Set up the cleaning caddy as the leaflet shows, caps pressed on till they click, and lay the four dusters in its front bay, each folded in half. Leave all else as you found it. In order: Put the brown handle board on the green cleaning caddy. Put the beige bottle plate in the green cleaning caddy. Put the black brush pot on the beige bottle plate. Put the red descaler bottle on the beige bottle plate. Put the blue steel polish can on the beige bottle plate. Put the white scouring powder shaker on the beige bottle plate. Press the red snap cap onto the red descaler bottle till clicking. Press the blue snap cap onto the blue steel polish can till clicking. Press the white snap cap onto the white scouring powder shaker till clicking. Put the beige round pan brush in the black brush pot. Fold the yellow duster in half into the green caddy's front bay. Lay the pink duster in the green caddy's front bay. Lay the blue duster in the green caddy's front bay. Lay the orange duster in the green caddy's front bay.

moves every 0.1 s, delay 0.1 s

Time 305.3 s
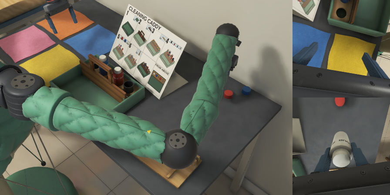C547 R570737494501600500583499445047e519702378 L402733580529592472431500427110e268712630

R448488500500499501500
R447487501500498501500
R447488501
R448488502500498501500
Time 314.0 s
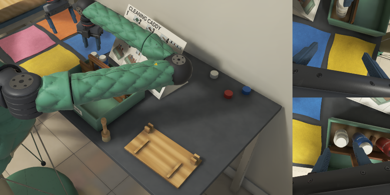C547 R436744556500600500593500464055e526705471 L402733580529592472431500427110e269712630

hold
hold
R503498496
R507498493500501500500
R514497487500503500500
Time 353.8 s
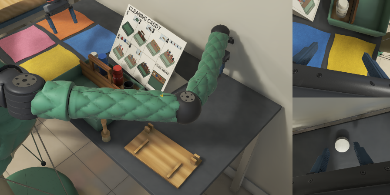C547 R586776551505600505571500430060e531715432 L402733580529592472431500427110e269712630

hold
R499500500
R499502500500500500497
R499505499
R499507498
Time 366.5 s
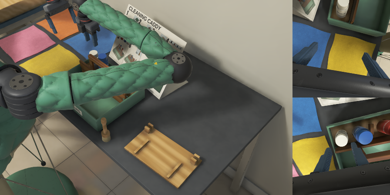C547 R436736556505600505571500429048e526703472 L402733580529592472431500427110e269713630

hold
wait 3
R498499499
hold
hold
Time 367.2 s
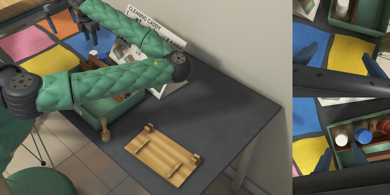C547 R435737556505600505571500429048e526703472 L402733580529592472431500427110e269713630

hold
R499497499 L499497499
R499492499e500493502 L499492499e501494500
R499484500e500485501 L499484499e501486500
R499476499e500479501 L499477499e502479500
R499472499e499479502 L499473499e503479500
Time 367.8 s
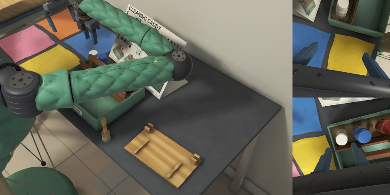C547 R436734556505600505571500429048e526700472 L402730581529591472431500427110e269709630

R499471499e499478502 L500471499e503478500
R500472500e499478502 L500472499e503478500
R500474499e499478502 L499474499e502479500
R499476499e499479502 L499475499e502480500
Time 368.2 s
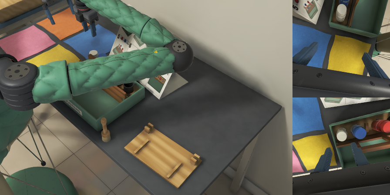C547 R436721556505600505571500429048e526687472 L402718580529592472431500427110e269697630

R499474499e499478502 L499473499e502478500
R499475499e499479502 L499476499e502479500
R499475499e499479502 L499476499e502479500
R499479499e499481502 L500479499e502481500
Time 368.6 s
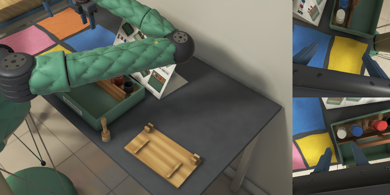C547 R436711556505600505571500429048e526677472 L402708580529592472431500427110e269686630

R499485499e500486501 L500485499e502486500
hold
hold
hold
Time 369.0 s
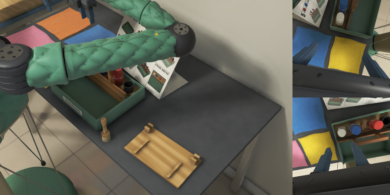C547 R435707556505600505571500429048e526673472 L402704580529592472431500427110e269682630

hold
hold
hold
B497506497
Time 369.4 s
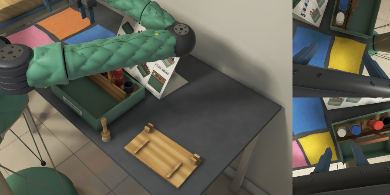C547 R436707556505600505571500429048e526673472 L402703580529592472431500427110e269682630

L499498499 B493516493
B488527487
B484537482
B480547478
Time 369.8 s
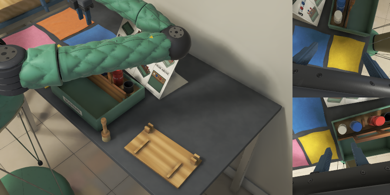C547 R431707554504600505569500427048e520673469 L398703579528592472429500429110e265682632

B477554475
B474559472
B473562471
B474561472
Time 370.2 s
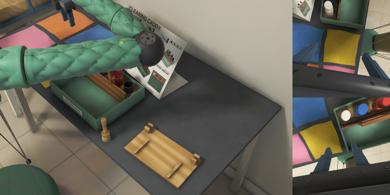C547 R410707550505600504563500422048e491673457 L380703578526592469424500435110e253682642

B476557473
B477553475
B480546479
B484537483
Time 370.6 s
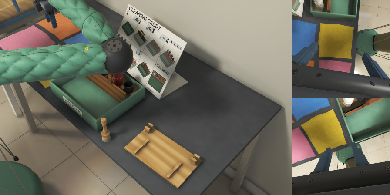C547 R395707548506600504557500418048e473673450 L367703578524591467420500440110e246682649

B489525488
B494514494
hold
hold
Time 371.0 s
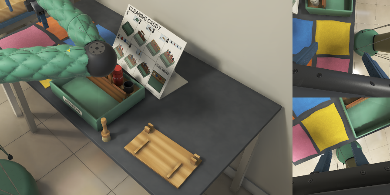C547 R388706548506600504555500417048e461673446 L360703579523591467418500443110e241682654

hold
hold
hold
hold
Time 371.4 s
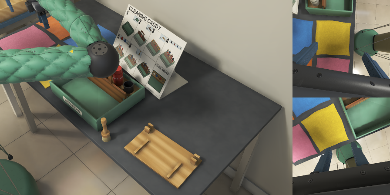C547 R389707547506600504555500417048e460673447 L361703578523592467418500443110e240682654

hold
hold
R500499498
R502500496
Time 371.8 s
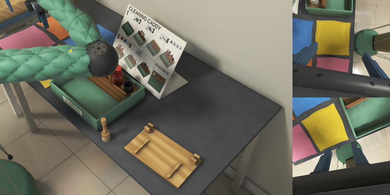C547 R389707547506600504555500417048e460673447 L361703578523591467418500443110e240682654

R504501492
R509503485500499500500
R514506478
R520509470500498501500
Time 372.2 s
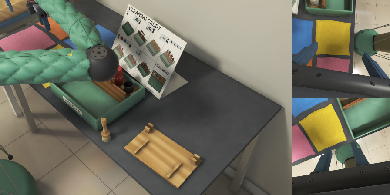C547 R392708543506600504556500417048e461673442 L361703578523591467418500443110e240682654

R525511464499498501500
R527512461499497500500
R528512460499497500500
R527512460e490502442
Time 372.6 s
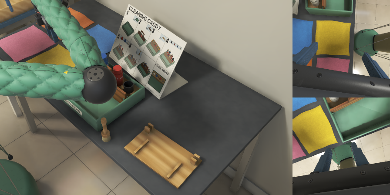C547 R403714527504600503559500419048e459677415 L361703578523592467418500443110e240682654

R527512460500498501500
R527512461499497501500
R528513460
R527512461499498500500
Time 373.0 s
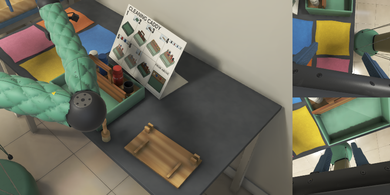C547 R414719513503600503561500421048e454677396 L361703578523592467418500443110e240682654

R527512460500497500497
R528512460499497500500
R528511461499498500500
R528512460499498500500
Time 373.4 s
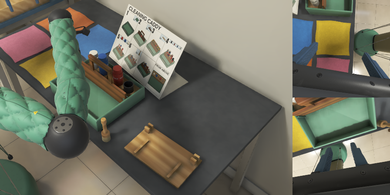C547 R427725494502600502564500423045e442676368 L361703578523592467418500443110e240682654

R527512460500498501500
R527512460499498501500
R528512460499497500500e476496468
R527512461499497500500e477496471
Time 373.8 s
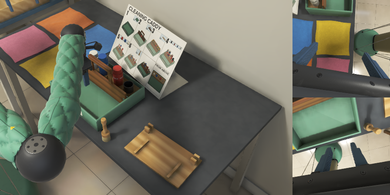C547 R439731478501600501567500426045e430672351 L361703578523592467418500443110e240682654

R527512461499498500500e478496473
R527511461499498500500e479495476
R526514462500498500500
R524522465500498500500
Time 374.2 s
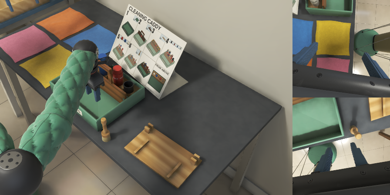C547 R450736462500600501570500428045e419670339 L361703578523592467418500443110e240682654

R520530471499498500500
R512538482
R506542490
R501538497
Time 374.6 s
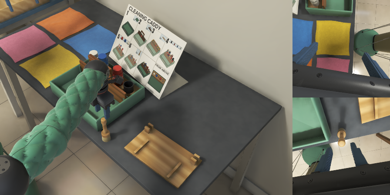C547 R456750453500600500571500429045e416668336 L361703578523592467418500443110e240682654

R499530499
R498520500
R497513500
R499504500
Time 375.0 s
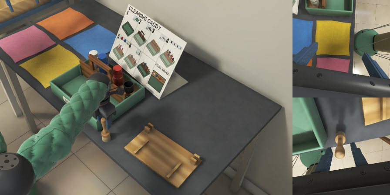C547 R457762453500600500571500429045e418669338 L361703578523592467418500443110e240682654

R499500500
hold
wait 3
R498497501
hold
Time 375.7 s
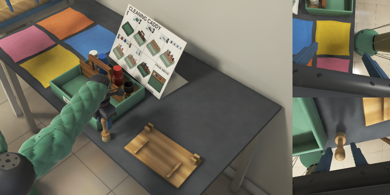C547 R457763453500600500571500429045e418669339 L361703578523592467418500443110e240682654

hold
hold
R499498500500500500460
R499498500500500500460
R499498500500500500460
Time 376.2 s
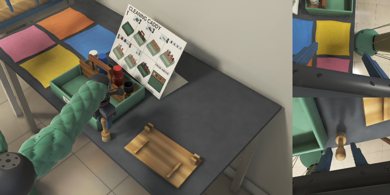C547 R457762453500600500571500429045e418669339 L361703578523592467418500443110e240682654

R498499499500500500461
hold
hold
R499499500
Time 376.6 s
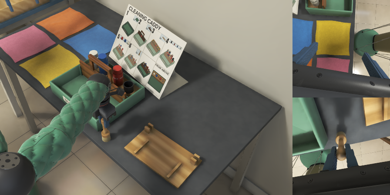C547 R457762453500600500571500429021e418669338 L361703578523592467418500443110e240682654

hold
hold
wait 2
R499494500
R499487500
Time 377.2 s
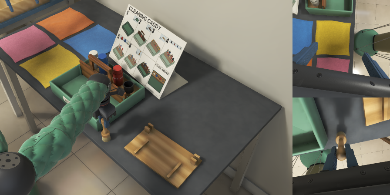C547 R457762453500600500571500429021e418669339 L361703578523592467418500443110e240682654

R498476500
R498467500e498502498
R499459501e498503498
R500454504
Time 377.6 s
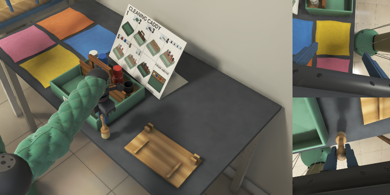C547 R456754453500600500571500429021e416668337 L361703578523592467418500443110e240682654

R504458515
R509468528
R513479538
R514486543
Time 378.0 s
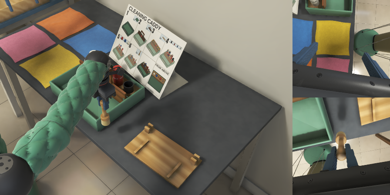C547 R459737461500600500571500429021e423671343 L361703578523592467418500443110e240683654

R514489544
R514489544
R514489544
R514492544
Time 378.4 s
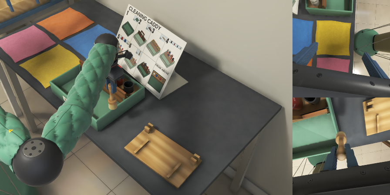C547 R466734479499600500571500429021e436675358 L361703578523592467418500443110e240682654

R515495544e530508547
R516496545
R516496545
R515499544
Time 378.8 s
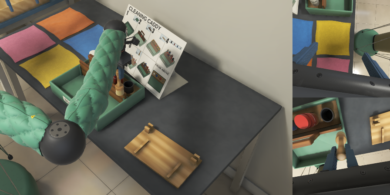C547 R472732495499600500571500429021e444677371 L361703578523592467418500443110e240682654

R513502538
R510505531
R505508518
R501509506
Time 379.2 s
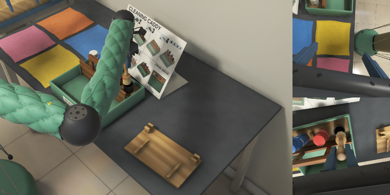C547 R478734511499600499571500429021e451681387 L361703578523592467418500443110e240682654

hold
hold
R499498500
hold
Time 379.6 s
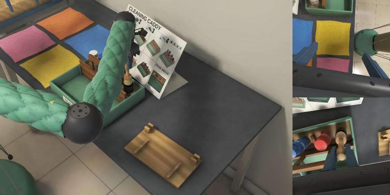C547 R479736512500600500571500429021e452682389 L361703578523592467418500443110e240682654

hold
hold
R498500500
R498502500
